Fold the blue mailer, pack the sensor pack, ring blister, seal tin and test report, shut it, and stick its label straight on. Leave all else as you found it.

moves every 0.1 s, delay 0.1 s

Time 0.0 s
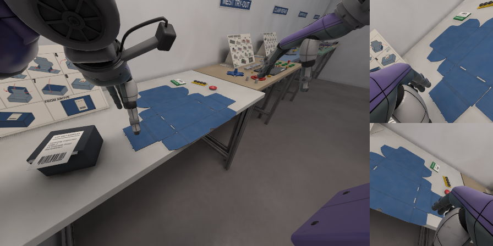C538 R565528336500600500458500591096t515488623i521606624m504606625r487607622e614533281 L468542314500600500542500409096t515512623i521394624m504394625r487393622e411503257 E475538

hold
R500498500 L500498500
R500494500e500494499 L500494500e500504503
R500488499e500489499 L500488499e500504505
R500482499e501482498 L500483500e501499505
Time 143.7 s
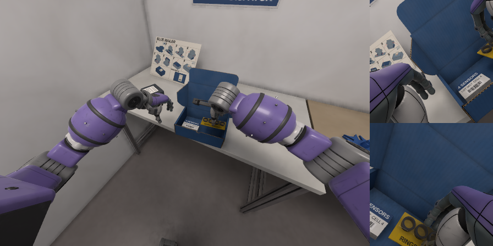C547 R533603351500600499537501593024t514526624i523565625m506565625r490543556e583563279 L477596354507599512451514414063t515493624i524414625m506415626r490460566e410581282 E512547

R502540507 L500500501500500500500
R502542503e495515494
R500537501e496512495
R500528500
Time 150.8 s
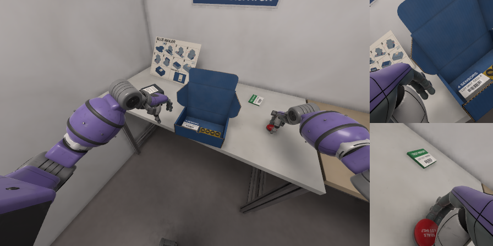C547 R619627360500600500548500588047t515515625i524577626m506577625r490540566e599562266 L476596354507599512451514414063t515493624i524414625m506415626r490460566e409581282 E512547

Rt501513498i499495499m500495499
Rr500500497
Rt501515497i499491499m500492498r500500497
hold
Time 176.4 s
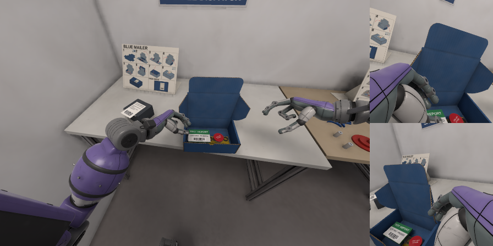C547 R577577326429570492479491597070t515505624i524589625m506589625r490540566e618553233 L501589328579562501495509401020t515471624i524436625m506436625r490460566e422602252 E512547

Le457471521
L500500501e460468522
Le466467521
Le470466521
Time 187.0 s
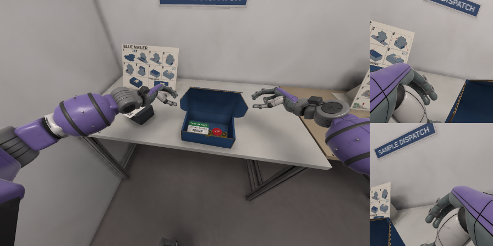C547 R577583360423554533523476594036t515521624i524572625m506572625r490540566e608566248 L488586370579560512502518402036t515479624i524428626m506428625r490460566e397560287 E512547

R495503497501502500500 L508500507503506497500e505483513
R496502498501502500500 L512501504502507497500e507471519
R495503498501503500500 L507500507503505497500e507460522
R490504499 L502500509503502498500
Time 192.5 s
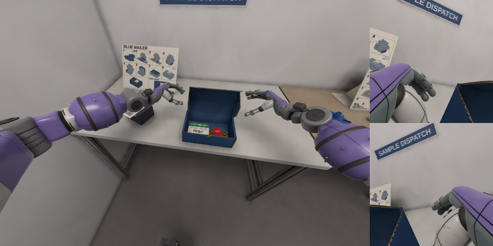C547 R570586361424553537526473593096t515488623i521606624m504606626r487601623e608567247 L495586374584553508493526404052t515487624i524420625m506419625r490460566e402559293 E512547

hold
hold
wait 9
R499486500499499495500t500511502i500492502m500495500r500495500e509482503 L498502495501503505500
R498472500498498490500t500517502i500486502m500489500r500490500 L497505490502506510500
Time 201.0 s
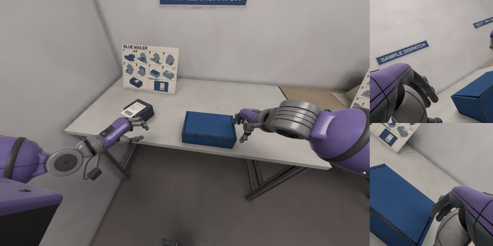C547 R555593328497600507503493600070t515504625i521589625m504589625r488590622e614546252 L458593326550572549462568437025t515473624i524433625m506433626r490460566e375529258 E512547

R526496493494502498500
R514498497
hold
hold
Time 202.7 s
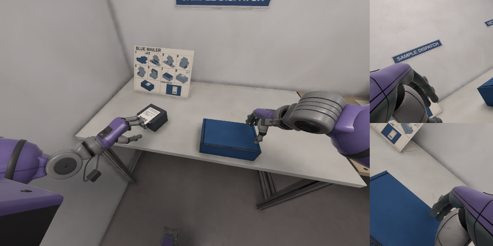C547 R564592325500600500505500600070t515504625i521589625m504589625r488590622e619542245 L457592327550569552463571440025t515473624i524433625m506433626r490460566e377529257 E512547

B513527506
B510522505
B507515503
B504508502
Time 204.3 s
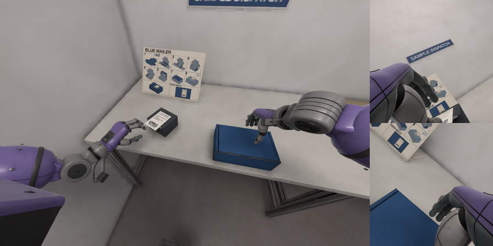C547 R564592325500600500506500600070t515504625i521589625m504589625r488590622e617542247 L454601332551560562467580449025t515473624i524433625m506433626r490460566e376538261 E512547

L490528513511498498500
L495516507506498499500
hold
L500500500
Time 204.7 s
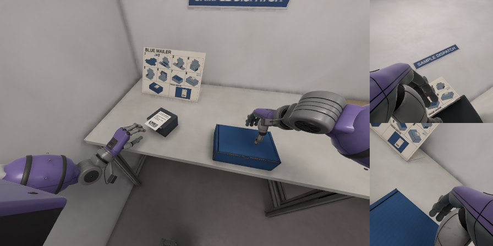C547 R564592325500600500506500600070t515504625i521589625m504589625r488590622e617542247 L450610337551550570471587459025t515473624i524433625m506433626r490460566e380553263 E512547

L500499500500500500500
hold
hold
L505501507
L510502513
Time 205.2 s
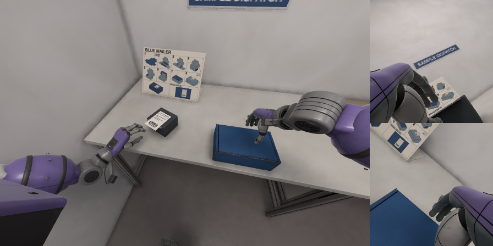C547 R564592325500600500506500600070t515504625i521589625m504589625r488590622e617542247 L450610337551550570471587459025t515473624i524433625m506433626r490460566e380553263 E512547

L513502517
L514501517
L512500516
L511500515
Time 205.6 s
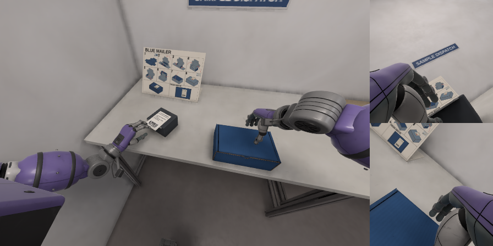C547 R564592325500600500506500600070t515504625i521589625m504589625r488590622e617542247 L455610343551550570471587460025t515473624i524433625m506433626r490460566e383557266 E512547

L510500514
L509499513
L506499508
hold
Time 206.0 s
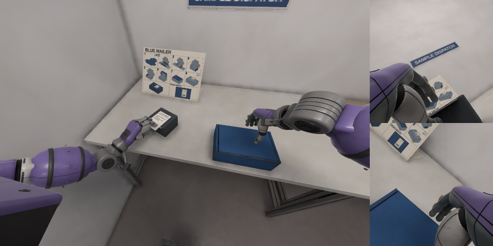C547 R564592325500600500506500600070t515504625i521589625m504589625r488590622e617542247 L460611349551550570471587459025t515473624i524433625m506433626r490460566e385561268 E512547

hold
Lt500499501i500503500m500503500
Lt500497501i500505500m500505500
Lt500496500i500505500m500506500
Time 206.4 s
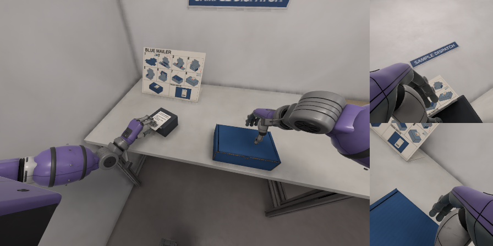C547 R564592325500600500505500600070t515504625i521589625m504589625r488590622e617542247 L460610350551550570471587459024t515473624i524435626m506434626r490460566e386561269 E512547

Lt500494500i500506500m500506500
Lt500495500i500506500m500506500
Lt500496500i500506500m500506500
Lt500495500i500506500m500506500
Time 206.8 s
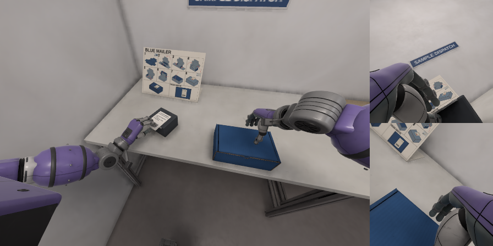C547 R564592325500600500506500600070t515504625i521589625m504589625r488590622e617542247 L460610350551550570471587459010t515467625i524442626m506442626r490460566e386561269 E512547

Lt500495500i500506500m500506500
Lt500495500i500505500
Lt500498499i500503499m500502499
Lt501491497i498505498m500505497r500500499
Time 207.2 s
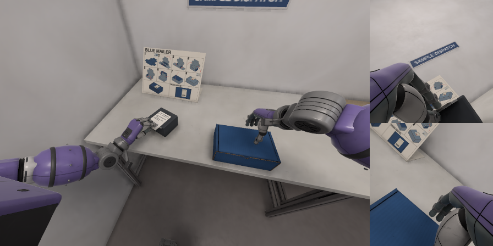C547 R564592325500600500506500600070t515504625i521589625m504589625r488590622e617542247 L460610350551550570471587460001t515463625i524447626m506447626r490460566e386561269 E512547

Lt502484494i497508496m499508495r500500497
Lt502479491i497511495m499511494
Lt502481492r500500497
Lr500500497
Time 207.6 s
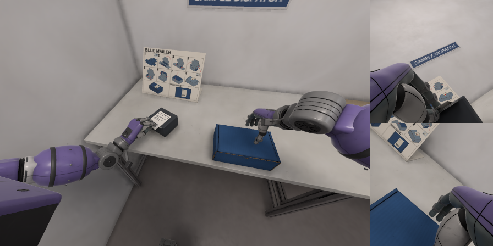C547 R564592325500600500506500600070t515504625i521589625m504589625r488590622e617542247 L460610350551549570471587460000t515460623i524448625m507448625r490460564e386561269 E512547

Lr500500497
Lm498511494r500500497
R501500500500499500500t500501500i500497500m500498500r500497500 Lr500499497
R508501500498494499500t500502500i500498500m500499500 L498498497
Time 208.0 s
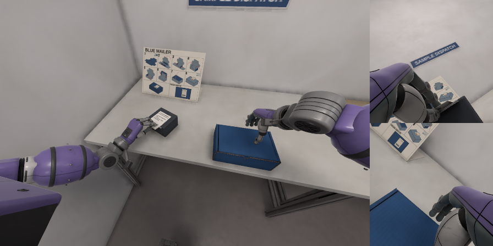C547 R564592325500600500505500600070t515504625i521589625m504589625r488589622e617542247 L460610350551549571471587460000t516460623i524448625m507448625r490460560e386561269 E512547

R517502501496488498500t500511500i500494500m500497500 L497492495r500499497
R522502501495484498500t500502500i500499500m500499500 L495487492
R523502500494482498500t500507500i500495500m500496500 L493483490
R524502500494482498500t500496499i500501500m500500501 L493479490t502484493r500499499
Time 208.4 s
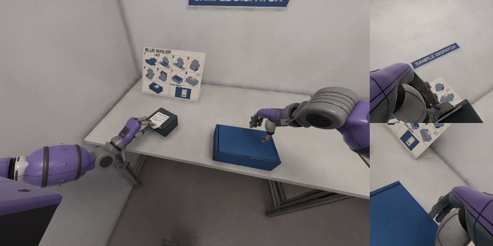C547 R571593325502600495488506599061t515510625i521585625m504586625r488587622e618540244 L459606348551550570471587459000t515459623i524449625m507449625r490459557e384558268 E512547

R524502501494482497500 L493476491t502488495i497509496m498507496
R524503501495482497500t500496500i500503500m500501500 L493470491t502491497i498507497m499505497r500498499
R523503501495482498500 L494467490
R521502501495484498500 L497469490
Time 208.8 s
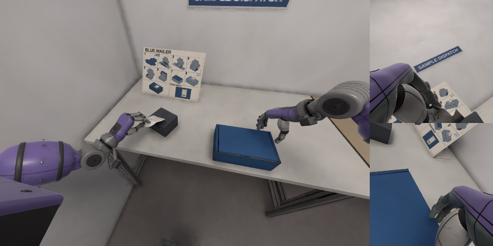C547 R581594325508599488463514592064t515507624i521586625m504586626r488587622e619539242 L456595344551550570471587459000t515459623i524449625m506450624r490457556e379549265 E512547

R517502501496487498500 L502475492t502489496
R515502501496488498500 L511483494500499500500
R514502500496489498500 L522491494500498500500
R513501500497490499500 L536496493500496500500
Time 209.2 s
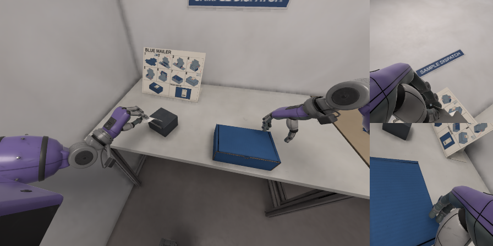C547 R589595325513598484447521582064t515507625i521586625m504586625r488587622e619539244 L458586341550550571471586459000t515459623i524449625m507450624r490456555e377540263 E512547

R511501500498492499500 L547498492501495500500
R507501500499495499500 L553500490501494500500e519544518
L554500490500494500500
L554500491500495500500t502488496i497507497
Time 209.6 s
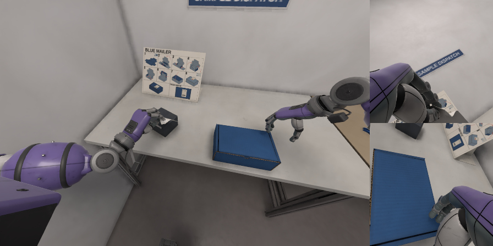C547 R593595325516597483439524576064t515507625i521586625m504586625r488587622e618539245 L477585337545550574475587457000t515459623i524449625m507450624r490456555e382554267 E512547

L556501490500495500500t502489496m499505498
L555501490500494501500
L555500490500494501500e553548518
L555500490500494500500e558542516
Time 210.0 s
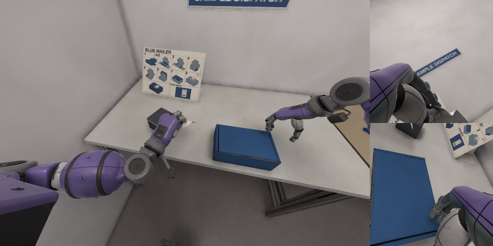C547 R593595325516597483439524576064t515507625i521586625m504586625r488587622e618539245 L500586333538550578478587455000t515459623i523449625m506450625r490456555e398575274 E512547

L554500491500494500500i498508497m499505497e561537511
L555500490500494500500i498507497e566534506
R500501500 L554500490500495500500i498508497e565527503
L554499490500495500500e565521500
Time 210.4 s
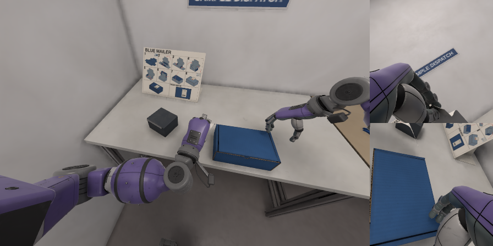C547 R593595325516597483440524576064t515507625i521586625m504586625r488587622e618539245 L522586329531550581482587453000t515459623i523449625m506450624r490456555e423591279 E512547

L555500490500495500500m500504498e567515497
L554500491500494500500e566510494
L554500491500494500500t503486495i497509496m500505497e565504492
L555500490500495500500t503484494i497510496m499506497e565498492
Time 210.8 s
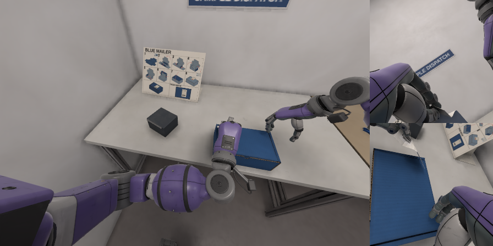C547 R593595325516597483440524576064t515507625i521586625m504586625r488587622e618539245 L544585326524550583486587452000t515459623i524449625m506450624r490456555e451598278 E512547

L553500490500495500500t503483493i497511495m499507496e560487500
L545500492499496500500t503484493e551480508
L535499494499497500500t503484493i497511495e540478510
L519500497499498500500e523486507
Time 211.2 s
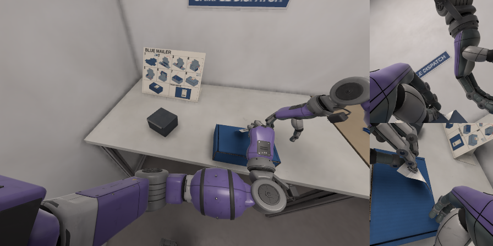C547 R593595325516597483440524576064t515507625i521586625m504586625r488587622e618539245 L564586322518550585489587451000t514458623i523449625m505450624r490456555e475594278 E512547

hold
L500500500t504487496i499510496m500505498
Lt503490497i499509497m500504499
R499500500 L501501500500501501500
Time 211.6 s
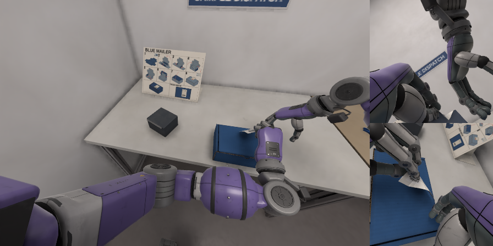C547 R593595325516597483439524576064t515507625i521586625m504586625r488587622e618539245 L567585321517550585490587451000t515458623i523450625m506450624r490456555e482590279 E512547

R496502501 L502505500502505506500m500505497e492497510
R492503501 L502508501503510511500t502489496m500506497e486495516
R489504502499500500500 L502510502503512513500e482495517
R488504502 L503511501503512512500
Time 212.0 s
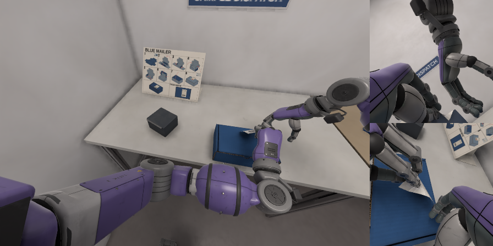C547 R590596325516597483440524576064t515507625i521586625m504586625r488587622e618539246 L568587321520550585477586455000t515459624i523450625m506451625r490456555e479589282 E512547

R488505501 L503513499502510510500
R489505501 L502515497502508507500
R489504501e499498504 L500517494501504504500
R489504501 L499519492
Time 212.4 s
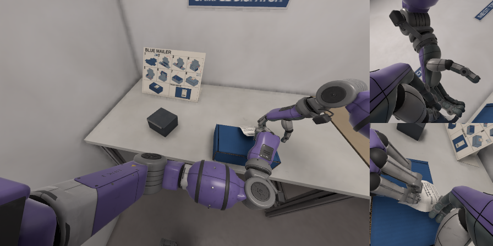C547 R586598326516597482440524576064t515507625i521586625m504586625r488587622e617540248 L569593321524549583460584462000t515459624i523450625m506451625r490456555e473588286 E512547

R489504502 L498520490
R490504501 L498517491
R493502501 L499510494
hold
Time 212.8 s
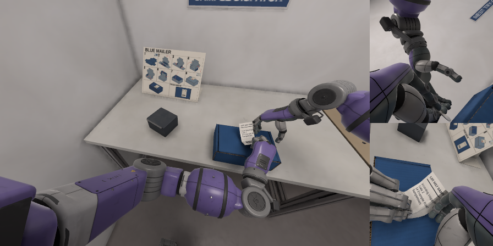C547 R581599326516597482439524576064t515507625i521586625m504586625r488587622e616540250 L569600317524550583460583462000t515459624i523450625m506451624r490456555e473591283 E512547

L500501499
hold
Lt502488496i498509496m500504498
hold
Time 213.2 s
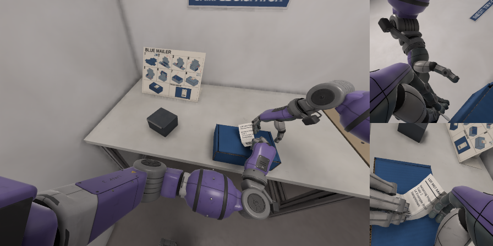C547 R581599327516597482439524576064t515507625i521586625m504586625r488587622e616540250 L569601317524550583460583462000t515459623i523450625m506451624r490456555e473592283 E512547

R504500499 L500499501
R511499498 L501496502
R518498496 L501492503e501495505
R521497495 L501491503
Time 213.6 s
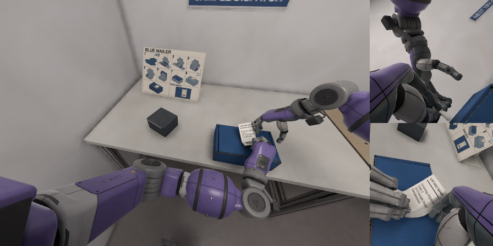C547 R584599326516597482440524576064t515507625i521586625m504586625r488587622e616540249 L569600317524550583460583462000t515458624i524451625m507451625r490456555e473591283 E512547

R521497496 L500491503
R521498496 L500492503
R515498497 L501494502
L501497501
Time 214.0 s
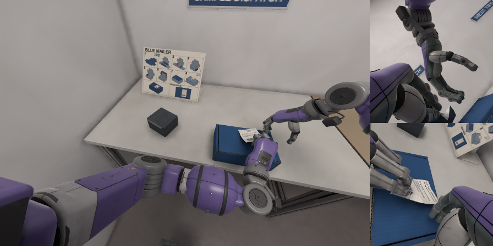C547 R592598324516597482439524576064t515507625i521586625m504586625r488587622e618539245 L569596318524550583460583462000t515458624i524451625m507451625r490456555e473590285 E512547

L500499500
hold
hold
L500505498
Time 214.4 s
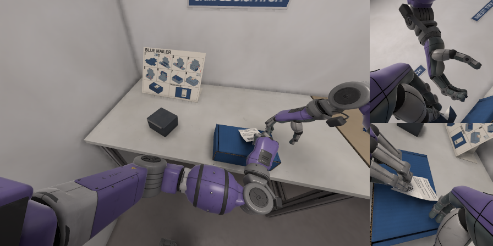C547 R593598324516597482439524576064t515507625i521586625m504586625r488587622e618539245 L569596318524550583460583462000t515458624i524451625m507451625r490456555e473590285 E512547

L499509496
L499511495
L499510496
L499510495
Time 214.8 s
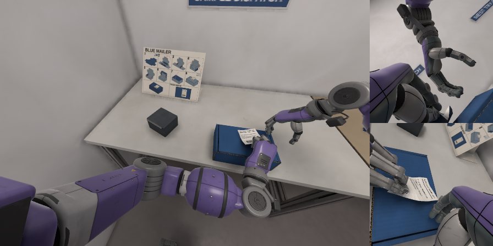C547 R593598324516597482439524576064t515507625i521586625m504586625r488587622e618539245 L569599317524550583460583462000t515458624i524451625m507451625r490456555e473591284 E512547

L499509495
hold
Lt503489496m499506498
hold
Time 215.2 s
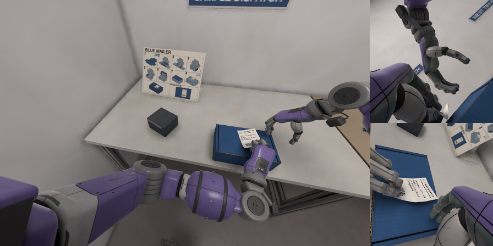C547 R593598324516597482439524576064t515507625i521586625m504586625r488587622e618539245 L568602316524550583460583462000t515458624i524451625m507451625r490456555e472592282 E512547

L500501500m499506497
L500501500500501501500t503485494i497510496m499507496
L501499501501503504500t503483493
L501498501502505508500t503482492i496511495m499508495e492501501
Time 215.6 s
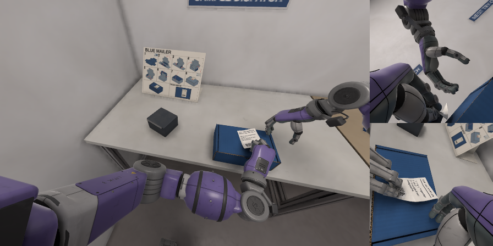C547 R593598324516597482439524576064t515507625i521586625m504586625r488587622e618539245 L568602316524550583459583462000t515458624i524451625m506451625r490456555e472592282 E512547

L501497501503506510500i496510496
L500496501503506510500t503489496i497507497m500504498
L501495502503506510500
L500496502502506509500
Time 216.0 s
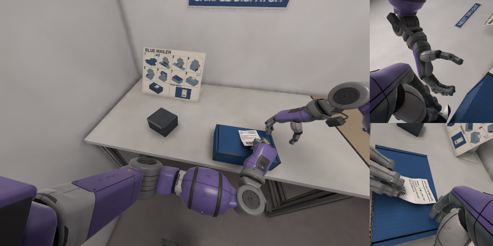C547 R593598324516597482439524576064t515507625i521586625m504586625r488587622e618539245 L569601316524550583445578470000t514458624i523452625m506451625r490456555e469592284 E512547

L500498500501504506500t504487496
L500499500
hold
Lt504486495m500506498
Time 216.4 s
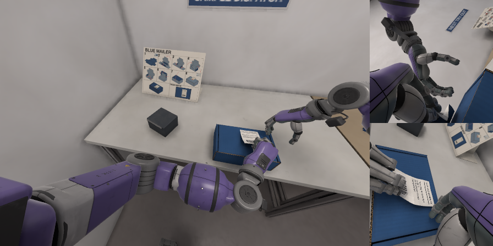C547 R593598324516597482439524576064t515507625i521586625m504586625r488587622e618539245 L569600316524550583438574473000t514459624i523453624m506451625r490456555e468590287 E512547

R499500501
R490500504
R480499507 Lt504485495m499507497
R474499508
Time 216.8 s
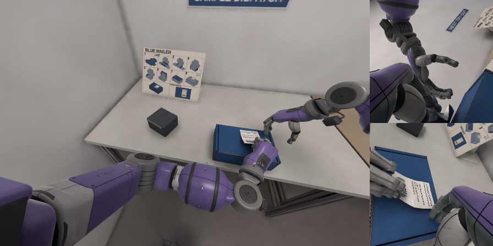C547 R591598325516597482439524576064t515507625i521586625m504586625r488587622e618539246 L569600316524550583438574473000t514459624i523453624m507452626r490456555e467590287 E512547

R474501509
R476506507 L500501500
R479512504
R486514502
